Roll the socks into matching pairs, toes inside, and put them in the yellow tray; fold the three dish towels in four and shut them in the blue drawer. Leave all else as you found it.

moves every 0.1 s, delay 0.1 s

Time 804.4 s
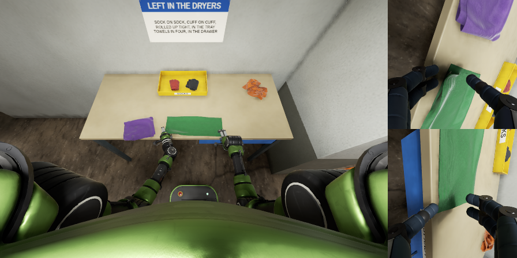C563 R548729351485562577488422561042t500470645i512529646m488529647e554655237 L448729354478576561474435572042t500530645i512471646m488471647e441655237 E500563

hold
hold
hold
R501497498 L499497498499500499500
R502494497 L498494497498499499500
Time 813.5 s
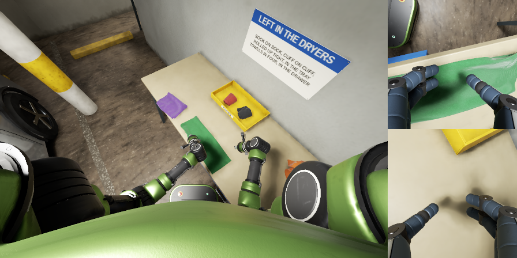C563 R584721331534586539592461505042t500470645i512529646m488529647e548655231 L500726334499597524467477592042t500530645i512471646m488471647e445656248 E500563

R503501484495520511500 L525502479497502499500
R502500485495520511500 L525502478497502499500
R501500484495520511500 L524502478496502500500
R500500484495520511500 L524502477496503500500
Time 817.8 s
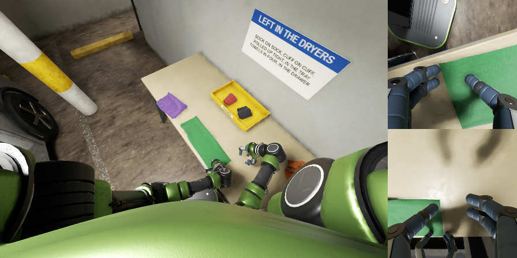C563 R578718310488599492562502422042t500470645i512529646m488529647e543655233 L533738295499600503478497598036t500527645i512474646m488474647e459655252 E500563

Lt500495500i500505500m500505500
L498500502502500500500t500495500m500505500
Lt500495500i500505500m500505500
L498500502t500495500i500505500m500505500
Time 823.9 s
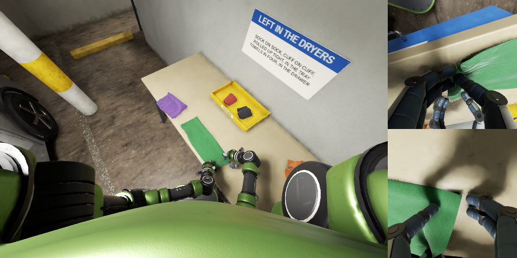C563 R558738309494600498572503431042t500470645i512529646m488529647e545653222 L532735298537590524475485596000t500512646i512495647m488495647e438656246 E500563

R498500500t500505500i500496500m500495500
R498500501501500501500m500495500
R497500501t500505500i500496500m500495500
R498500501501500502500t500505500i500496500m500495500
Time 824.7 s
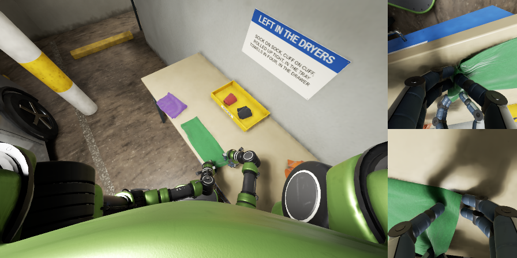C563 R557738309492600499572505431024t500480645i512523646m488519646e545653223 L532735298537590524475485596000t500512646i512495647m488495647e438656246 E500563

R497501501501500501500t500505500i500495500m500495500
R498501501501500502500t500505500i500495500m500495500
R497501502t500505500m500495500
R497500502501500502500t500505500i500496500m500495500
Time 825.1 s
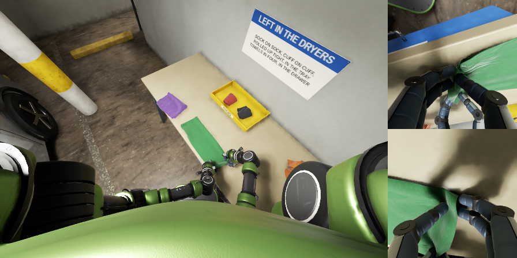C563 R556738310491600500572507431013t500486645i512518646m488513647e545653223 L532735298537590524475485596000t500512646i512495647m488495647e438656246 E500563

R497501502501500501500t500505500i500496500m500495500
R498501501501500501500t500505500m500495500
R498501501501500501500t500505500i500496501m500495500
R498500501501500501500t500505500m500495500
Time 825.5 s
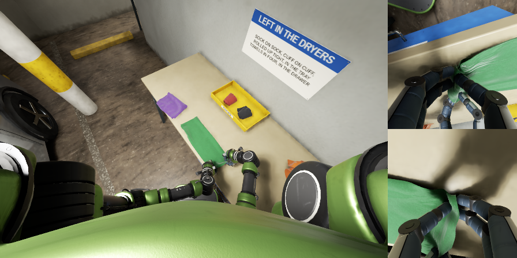C563 R556738311490599501572508431004t500491646i512515646m488509647e545653223 L532735298537590524475485596000t500511646i512495647m488495647e438656246 E500563

R498501501501500501500t500506500i500496501m500494500
R498501501501500501500t500507499i500495500m500493499
Rt500502499i500494500m500492499
Ri500493499m500496498
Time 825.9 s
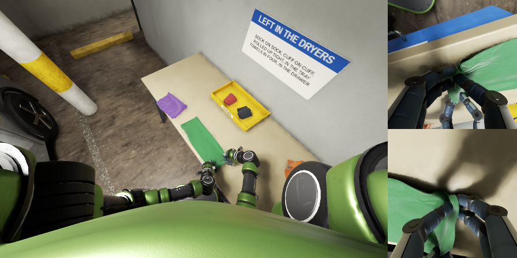C563 R555738311489599502572509431000t500493647i512513647m488508649e545653223 L532735298537590524475485596000t500511646i512495647m488495647e438656246 E500563

R499502499i500493499
Ri500493499
Ri500493499
Ri500493499
Rt500509496i500495497m500493497
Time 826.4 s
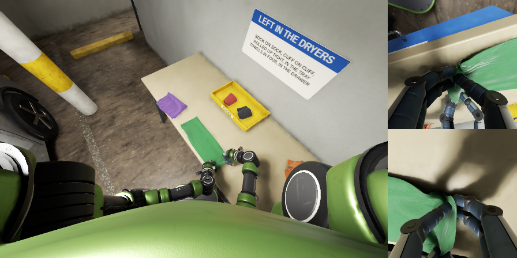C563 R555738311489599503572510431000t500490647i512508648m488507648e545653223 L532735298537590524475485596000t500511646i512495647m488495647e438656246 E500563

Rt500517491i500488494m500486493
Rt500525486i500482491m500480490
Rt500526485i500481490m500479489
Ri500483491
hold
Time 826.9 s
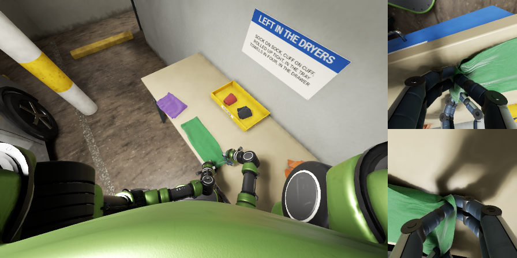C563 R555738311489599503572510431000t500494645i512506646m488506647e545653223 L532735298537590524475485596000t500511646i512495647m488495647e438656245 E500563

Rt500523487
R500499500 L500498499
R499495500499500500500 L500496500
R499489501498500500500 L499492500
R498483503497500500500 L498488501
R497478504496500500500 L497484502
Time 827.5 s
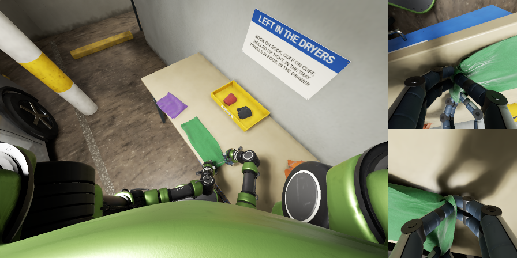C563 R555736311489599501572509431000t500494645i512506646m488506647e545653223 L532734298537590524475485596000t500511646i512495647m488495647e438656245 E500563

R496475506496499500500 L496482503
R495474507495499499500 L496480503
R495474508495499499500 L495480504
R495474509495500500500 L495479505
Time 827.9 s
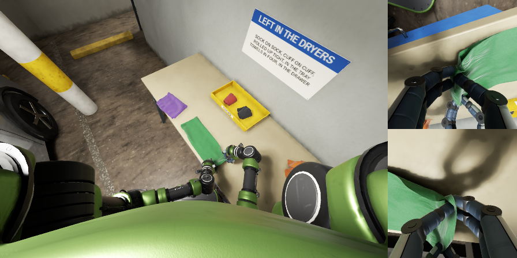C563 R554729313489599497572506431000t500494645i512506646m488506647e546653223 L531728299537590524475485596000t500511646i512495647m488495647e436656245 E500563

R494474510497501500500 L494478507
R493475511 L493478509
R492476512499502500500 L491477510
R492476513 L489477512
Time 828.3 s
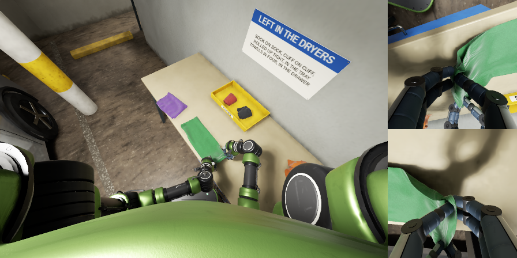C563 R552721316489599493572503431000t500494645i512506646m488506647e548654225 L529722301537590524475485596000t500512646i512495647m488495647e434656243 E500563

R491476515500502500500 L488476513
R490477516500502500500 L488477515
R490478517500502500500 L487478516
R490480518500502500500 L487480516
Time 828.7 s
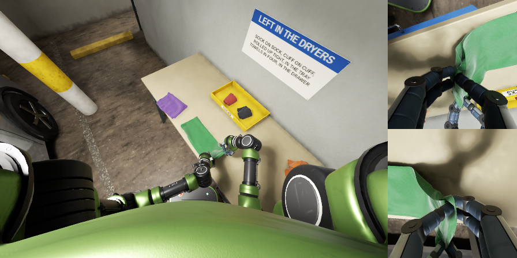C563 R549714321489599493571503429000t500494645i512506646m488506647e550654227 L526714306537590524475485596000t500512646i512495647m488495647e431655242 E500563

R489481518500502500500 L487481517
R489482519500502499500 L487482517
R488483519501502499500 L486484518
R488484520501503499500 L486485518
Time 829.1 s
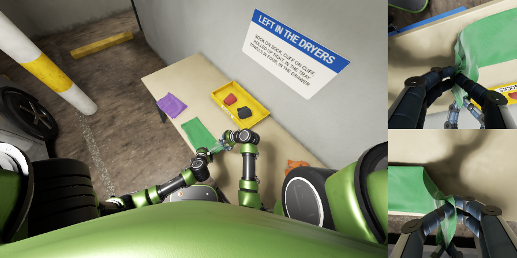C563 R546709326490599493569502428000t500494645i512506646m488506647e552655231 L522709311537590523475485596000t500512646i512495647m488496647e431655240 E500563

R487485520501503499500 L485486519
R487487521501503499500 L485487519
R487488521501502499500 L485488519
R488490519501502499500 L487490518
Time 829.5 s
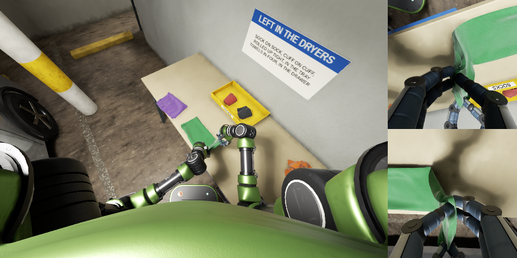C563 R541704333491599494567502426000t500494645i512506646m488506647e554656238 L517704318537590523475485596000t500512646i512495647m488496647e431655238 E500563

R490492516 L489493515
R493494512 L492495511
R496496507500501499500
R499498503 L497498502
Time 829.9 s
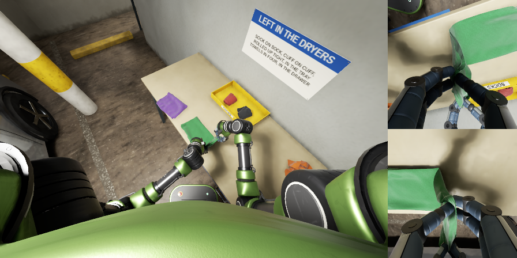C563 R539702337491599494566502425000t500494645i512505646m488506647e554656241 L515702322537590523475485596000t500512646i512495647m488496647e432655237 E500563

hold
hold
hold
B501501500
B508505500
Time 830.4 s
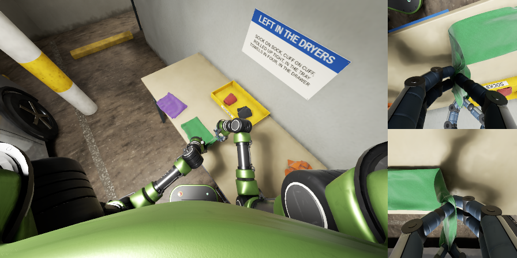C563 R538702338492600494565501424000t500494645i512505646m488506647e555656242 L515702323537590524475485596000t500512646i512495647m488496647e432655237 E500563

B520513500
B534522500
B543527500
B544528500
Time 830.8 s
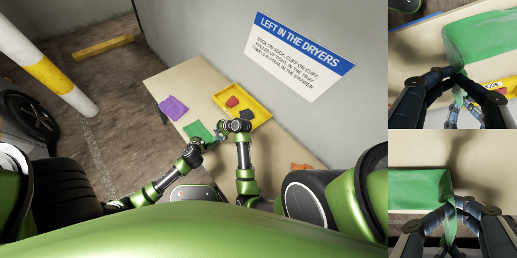C563 R534696343491600495565502424000t500494645i512505646m488506647e551651247 L510696328536590524475484596000t500512646i512495647m488496647e428650242 E500563

B538525500
B527517500
B512507500
hold
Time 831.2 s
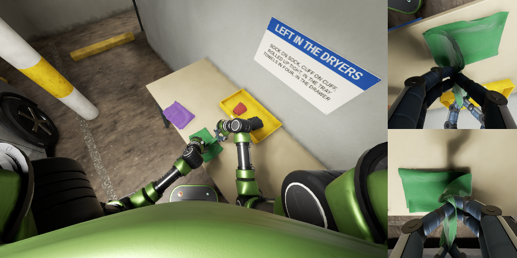C564 R536700337493600493565500424000t500494645i512505646m488506647e554654238 L512700322538590523475486596000t500512646i512495647m488496647e432653233 E500563

hold
hold
hold
hold
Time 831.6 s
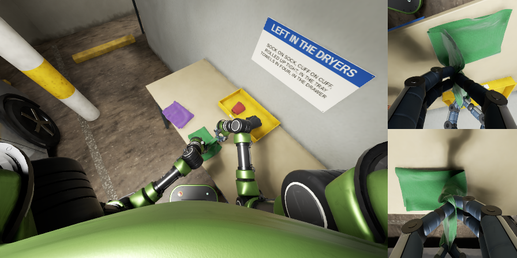C563 R538699336492600495566502425000t500494645i512505646m488506647e554654242 L514699321537590524475484596000t500512646i512495647m488496647e431653237 E500563

hold
hold
hold
hold
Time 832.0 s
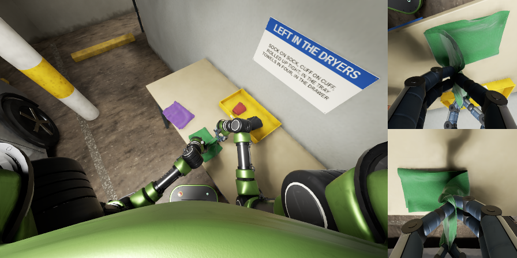C563 R536701337492599494566501425000t500494645i512505646m488506647e554655241 L512701322537590524474485595000t500512646i512495647m488496647e432654234 E500563

hold
R501500500
hold
hold
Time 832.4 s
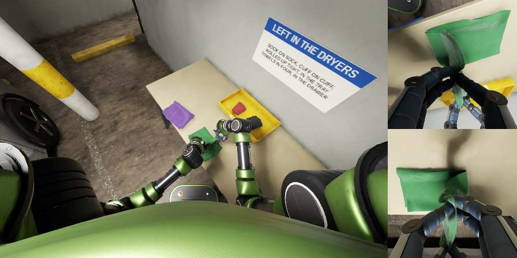C563 R538700336492600494566501424000t500494645i512505646m488506647e555655240 L515700321537590524475485596000t500512646i512495647m488496647e432654235 E500563

R500499499
R500500499 L499500499
R498501501499500499500 L498501501499501499500
R497504506498500499500 L496503505
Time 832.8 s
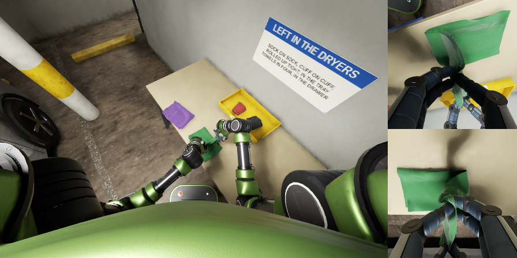C563 R538700335492600494566501424000t500494645i512505646m488506647e555655240 L515700320537590524475485596000t500512646i512495647m488496647e433654234 E500563

R495506511497500498500 L493506510497502498500
R493508514496499497500 L491508513496502498500
R491510516495499497500 L489510515495503497500
R490512517495499496500 L488512516495503497500
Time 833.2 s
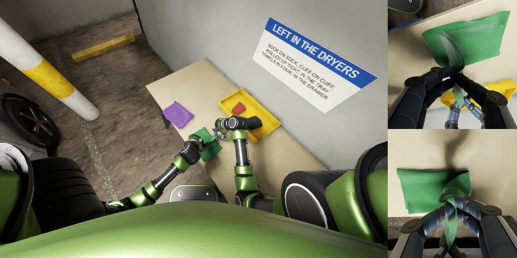C563 R536702339494599491566497425000t500494645i512505646m488506647e555655244 L513702324539590520477489597000t500512646i512495647m488496647e434654234 E500563

R490513517494499496500 L488513516495503497500
R490513517495499496500 L488513516495503497500
R491513517495499497500 L489514516495503497500
R491514517495500497500 L489514516496503497500
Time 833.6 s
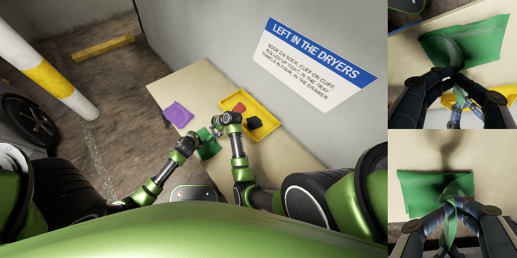C563 R533706344498599485566490426000t500494645i512505646m488506647e554655252 L510706329543589514480495598000t500511646i512495647m488496647e437654235 E500563

R491515517496501497500 L489515515496502497500
R491515516496501497500 L489516515496502498500
R491516515497501497500 L489516514497502498500
R491516515497502497500 L489517514497502498500
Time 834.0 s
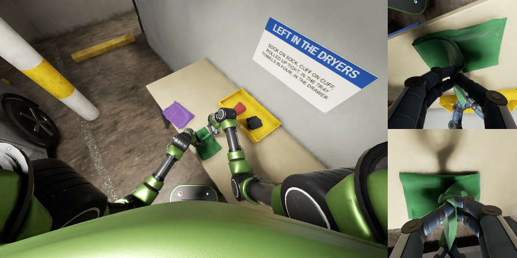C563 R530711349501598480565484426000t500494645i512505646m488506647e553653260 L507710334546589508482500598000t500511646i512495647m488496647e440654237 E500563

R492517515497502497500 L489518513497502498500
R492517514497502497500 L489518513497502498500
R492518514496502497500 L490518513497502498500
R492518514497501497500 L490519512497502498500
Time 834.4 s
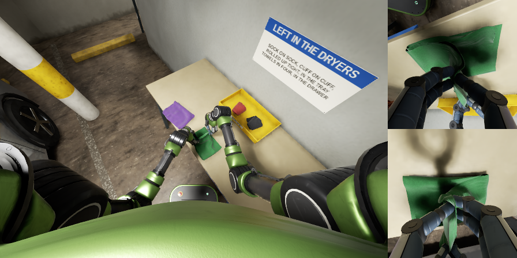C563 R527716353504597476563479425000t500494645i512505646m488506647e551652267 L504716338548588504484504599000t500511646i512495647m488496647e443655240 E500563

R492518513498501496500 L491519512497501498500
R493518512499501494500 L491519511497501498500
R493518511500501493500 L492518510497501499500
R494517510500501494500 L492517509497502499500
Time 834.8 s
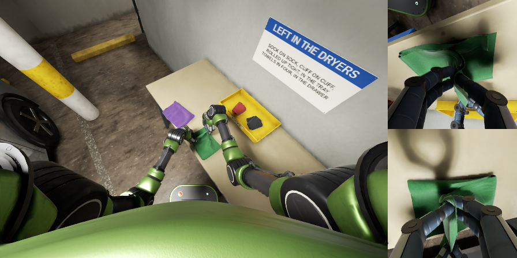C563 R525721357508596473561474425000t500494645i512505646m488506647e549650274 L501721342550587501486507599000t500511646i512495647m488496647e445655244 E500563

R495514508501501495500 L494515507
R497510506501501496500 L495511505498501499500
R499506503
hold
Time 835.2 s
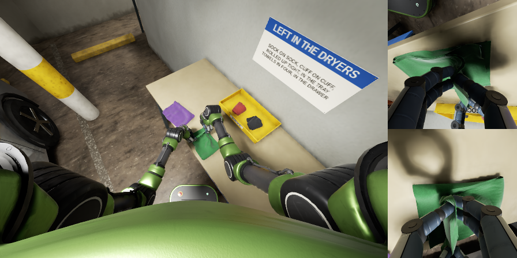C563 R523726360513596473559471425000t500494645i512505646m488506647e547648279 L499726344551586498488510599000t500511646i512495647m488496647e446655248 E500563

L499501499
hold
hold
R501501500 L499502499
R501503501 L499503499
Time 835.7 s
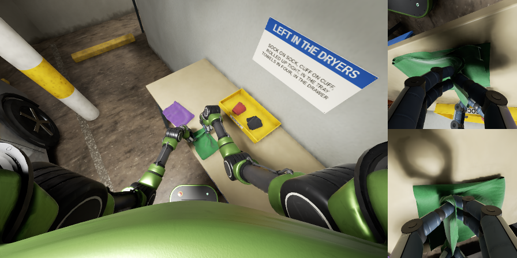C563 R523726360514596474559471424000t500494645i512505646m488506647e546648279 L499726345551586498488510599000t500511646i512495647m488496647e446655249 E500563

R501505502 L499504500
R500506502 L498505500
R500507503 L498507501
R500508503 L497508501
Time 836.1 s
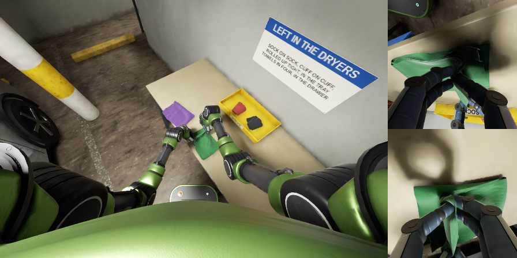C563 R523727360513596474559471424000t500494645i512505646m488506647e546647280 L499727345551586498488510599000t500511646i512495647m488496647e446655250 E500563

R500509503 L497508502
R500509503 L497508501
R500509503 L497508501
R501508503 L497508500
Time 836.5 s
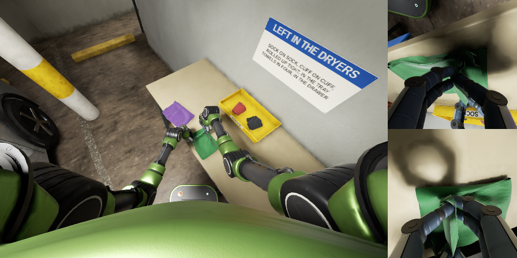C563 R522730361513595473559471424000t500494645i512505646m488506647e545646282 L498729346551586498488510599000t500511646i512495647m488496647e447655251 E500563

R501507503 L497507500
R501505502 L498505500
hold
R502502500
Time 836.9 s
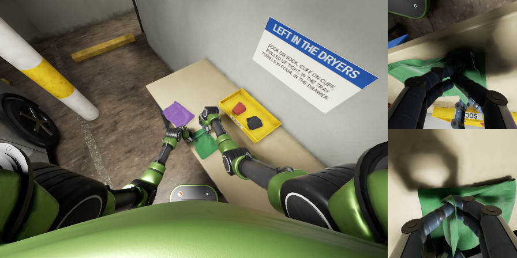C563 R522732362513596474559471424000t500495645i512505646m488506647e545645284 L498731347551586498488510599000t500511646i512495647m488496647e447654252 E500563

hold
L499501498
hold
R502501500
Rt500522487i500484492 Lt500475486m500518490
Rt500511493i500493496m500490494 L498500498500500501500t500484491i500509494m500508494
R502500501502500501500t500490499i500511500m500509498 L498500499501499502500t500504498i500490499m500489499
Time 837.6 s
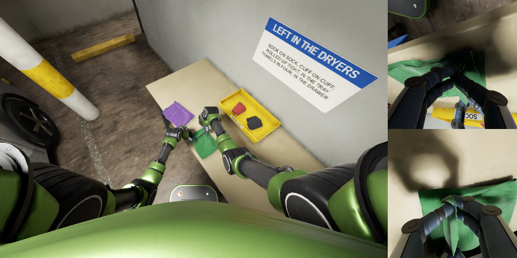C563 R522733363513596474559471424000t500495645i512505646m488506647e545645285 L498732347551586498488510599000t500512646i512495647m488496647e447654253 E500563

R501500501t500476501i500519501m500517499 L498500499502499503500t500518500i500479500m500475500
R501500501503500502500t500473502i500523502m500524500 L499499499502499504500t500522501i500479501m500475501
R500499500503500502500t500478501i500519501 L500498500502499504500t500518501i500480501m500480501
R500499500504500502500t500491500i500511500m500511500 L500498501502498504500t500508500i500490500m500491500
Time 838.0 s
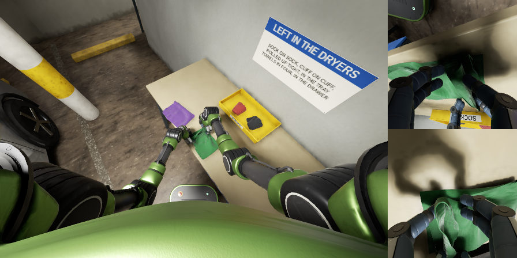C563 R522733363512596476559473424034t500473646i512523647m488523647e545645284 L497732347549587500486508599034t500528646i512477647m488475647e447654252 E500563

R499499500504500502500t500498500i500505500 L500499501502498503500
R499499500503500502500 L500499501502498503500
R499499501503500502500 L500499501502499503500
R499499501503500502500 L499498501502499503500
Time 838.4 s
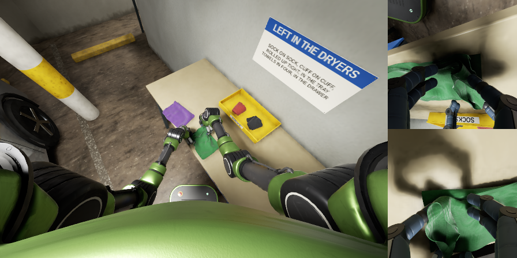C563 R521732364510597479559477423046t500468646i512531647m488530646e546646282 L497732348545589502484506599045t500532646i512470647m488470647e447655251 E500563

R499499501503500502500 L499498501502499504500
R499498500503500502500 L499498501502498504500
R499498500503500502500 L499499501502498504500
R500499500503500502500 L499499501502498503500
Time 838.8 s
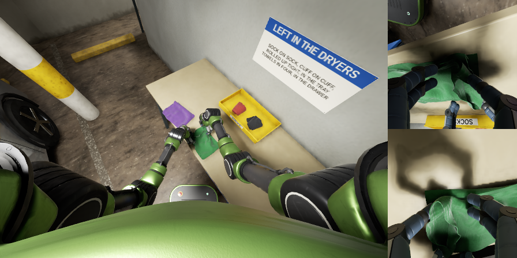C563 R521732364508598482560481422046t500468646i512531647m488530646e546647280 L496731349542591505483503598045t500532646i512470647m488469647e447655251 E500563

R500499501504500502500 L499499500502499503500
R499499501504500502500 L499499500502499503500
L500499500
hold
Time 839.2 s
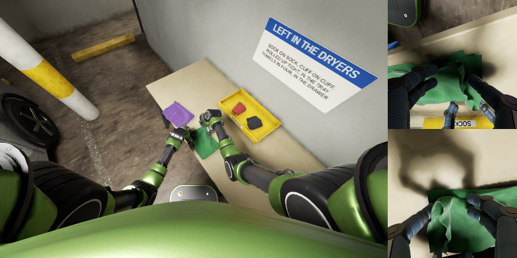C563 R521732365506599486560485422046t500468646i512531647m488530646e547648279 L496731349539592507481500598045t500532646i512470647m488469647e447655251 E500563

R500499499
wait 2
R499499501 L499499500
R497499504500500501500 L498499501501500501500
R495498507501500501500 L496498502501499501500
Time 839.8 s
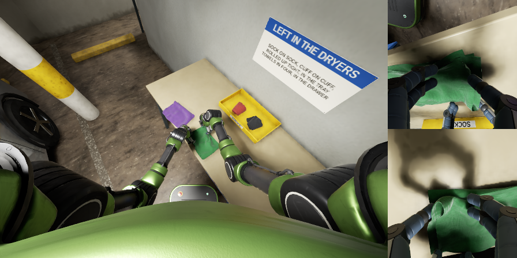C563 R521732365506599487560486421046t500468646i512531647m488530646e547648278 L496731349538592507481500598045t500532646i512470647m488469647e447655251 E500563

R493498509502500501500 L495497503502499501500
R493497510502500501500 L494495504502499501500
R493496510502500501500 L493493504502499501500
R494495508502500502500 L492491503
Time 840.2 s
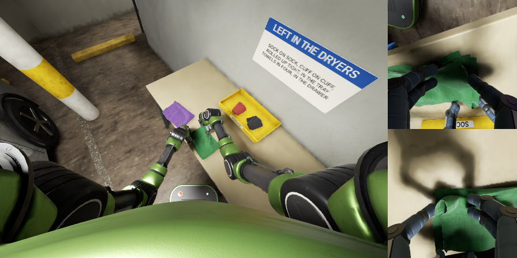C563 R519732368504599488560488421046t500468646i512531647m488530646e546647280 L495731350537592509480498598045t500532646i512470647m488469647e447655251 E500563

R496492506503500502500 L492489503501499501500
R498487505504500502500 L492486502501500501500
R499481504504501502500 L493483501
R501478503504501502500 L493481500
